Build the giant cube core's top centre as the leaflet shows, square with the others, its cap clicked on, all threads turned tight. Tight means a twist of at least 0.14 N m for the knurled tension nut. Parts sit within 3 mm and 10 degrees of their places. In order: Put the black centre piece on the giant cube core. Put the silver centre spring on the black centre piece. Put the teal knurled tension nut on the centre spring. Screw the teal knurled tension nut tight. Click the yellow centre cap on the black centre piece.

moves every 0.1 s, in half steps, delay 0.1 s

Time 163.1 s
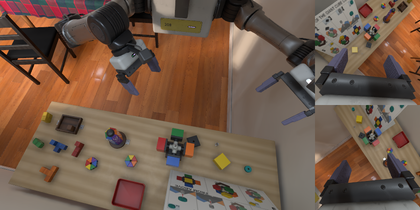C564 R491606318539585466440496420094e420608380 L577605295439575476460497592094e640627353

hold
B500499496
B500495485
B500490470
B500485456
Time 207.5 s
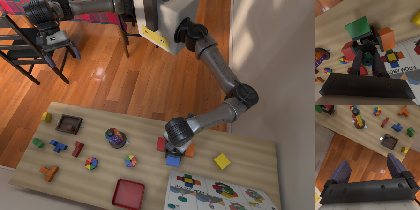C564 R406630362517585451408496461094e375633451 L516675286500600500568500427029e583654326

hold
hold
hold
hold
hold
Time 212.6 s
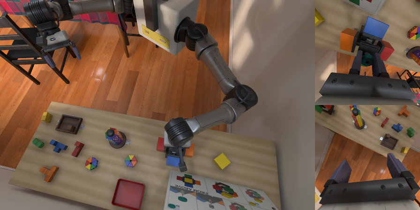C564 R406631362517585451408496461094e375633451 L516675285500600500401500516029e582655326

L503500502500622500500
L503500502500620500500e504492501
L503500502500620500500
L504500501500622500500
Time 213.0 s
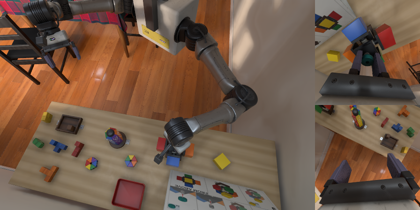C564 R406631362517585451408496461094e375633451 L516676286500600500460500592029e583655326

L504500501500620500500
L506500499500620500500
L506500499500620500500
L504500498500620500500
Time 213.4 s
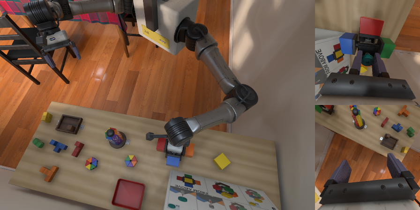C564 R406630362517585451408496461094e375633451 L516676286500600500536500593029e583655326

L504500498500622500500
L504500498500622500500
L504500498500620500500
L502500497500620500500e506494502
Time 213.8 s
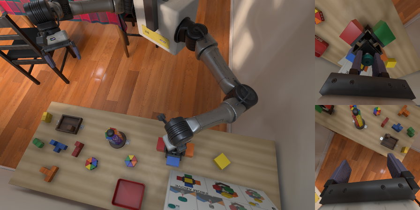C564 R406631362517585451408496461094e375633451 L516676286500600500595500531029e583655326

L502500497500620500500
L502500497500616500500
L502500497500596500500
L500500497500570500514
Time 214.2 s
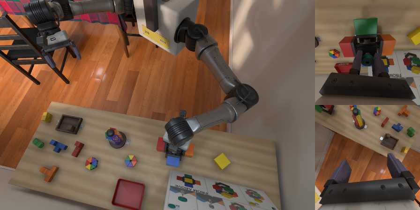C564 R406631362517585451408496461094e375633451 L516676286500600500585500447029e583654326

L500500497500538500500
L500500497500514500500
hold
hold
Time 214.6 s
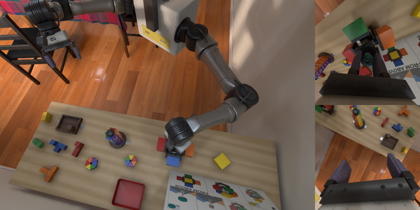C564 R406631362517585451408496461094e375633451 L516676286500600500563500422040e583654326

hold
hold
hold
L500500500500476500500
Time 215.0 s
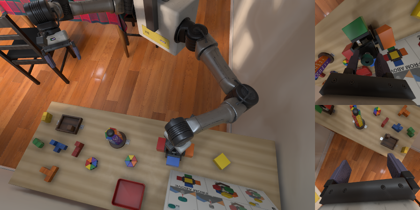C564 R406631362517585451408496461094e375633451 L516676286500600500563500422043e583654326

L500500500500446500500
L500500500500416500500
L500500500500394500500
L500500500500382500500
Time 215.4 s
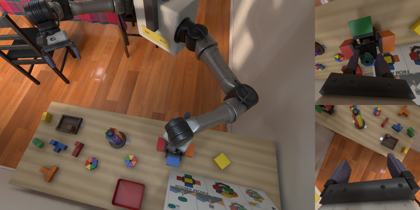C564 R406631362517585451408496461094e375633451 L516676286500600500586500449043e583655326

L500500500500378500500e500498500
L500500500500378500500
L500500500500380500500
L500502500500380500500
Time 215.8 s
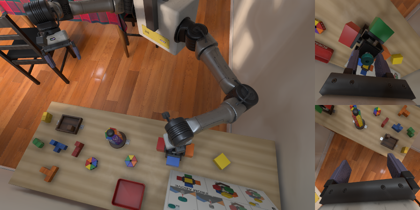C564 R406630362517585451408496461094e375633451 L516676286500600500594500534043e583655326

L500500500500378500500
L500500500500378500500e500498500
L500500500500380500500
L500500500500380500500
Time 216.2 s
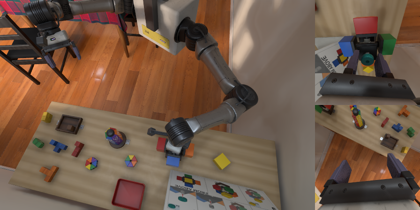C564 R406630362517585451408496461094e375633451 L516676286500600500523500597043e583655326

L500500500500380500500
L500500500498380499500
L500500500498378499500e504496501
L500500500500378500500
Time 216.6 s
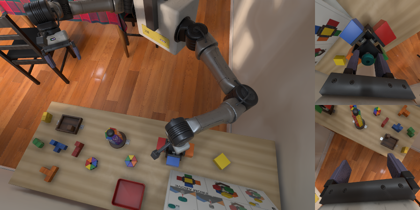C564 R406631362517585451408496461094e375633451 L516676286500600500448500586043e583655326

L503498500500380500500
L500498500500380500500
L497500500500380500500
L500500500500378500500
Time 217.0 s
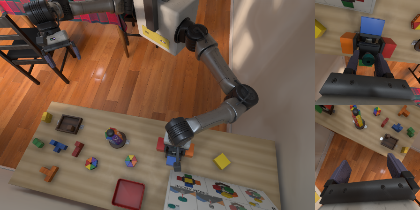C564 R406630362517585451408496461094e375633451 L516676286500600500401500514043e583655326

L500500500500378500500
L500502500500380500500
L500500500500380500500e500498500
L500500500500380500500
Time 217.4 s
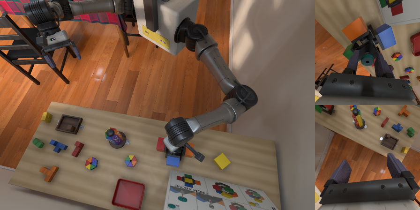C564 R406631362517585451408496461094e375634451 L516676286500600500426500432043e582656326

L500500500500382500476
L500500500500404500500
L500500500500430500500
L500500500500462500500
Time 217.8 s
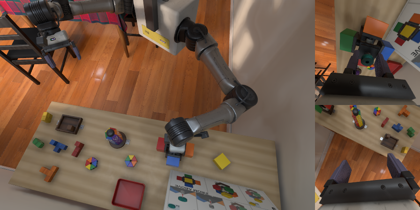C564 R406631362517585451408496461094e375633451 L516676286500600500505500400042e582656326

hold
hold
hold
hold
hold
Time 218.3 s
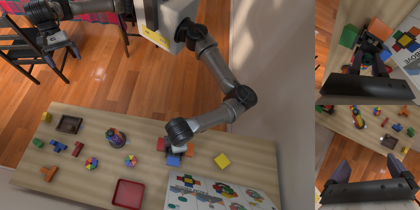C564 R406631362517585451408496461094e375633451 L516676286500600500516500401029e582656326

L501500498500524500500
L501500498500552500500
L500500500500584500500
L500500500500608500500e500496500
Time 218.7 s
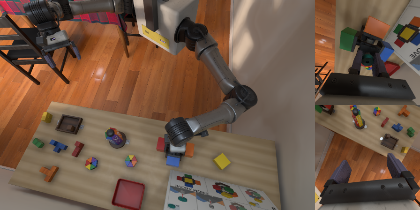C564 R406631362517585451408496461094e375633451 L516676286500600500481500402029e582656326

L500500500500618500500
L500500500500620500500
L500500500500622500500
L502500501500622500500
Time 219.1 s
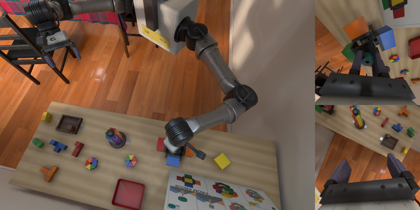C564 R406631362517585451408496461094e375633451 L516676286500600500418500442029e583656326

L502500501500620500500
L502500501500620500500
L502500501500620500500e504492501
L502500501500622500500
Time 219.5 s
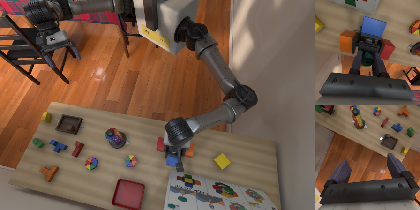C564 R406631362517585451408496461094e375633451 L516676286500600500407500537029e583655326

L502500501500620500500
L503500500500620500500
L503500500500622500500
L503500500500622500500
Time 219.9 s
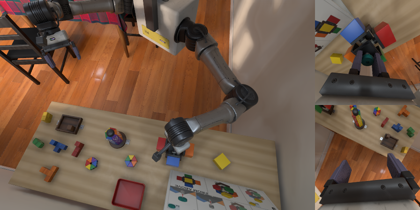C564 R406630362517585451408496461094e375633451 L516676286500600500460500592029e583655326

L503500500500620500500
L503500500500620500500
L503500500500620500500
L503500500500622500500
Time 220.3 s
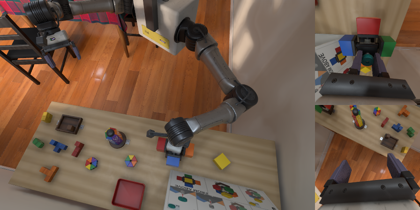C564 R406631362517585451408496461094e375633451 L516676286500600500545500589029e583655326

L503500500500622500500e506492502
L503500500500620500500
L504500498500620500500
L501500498500622500500
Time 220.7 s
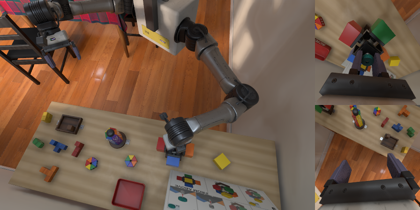C564 R406631362517585451408496461094e375633451 L516676286500600500598500521029e583654326

L501500498500620500500
L501500498500616500500
L501500498500596500500
L501500498500570500514
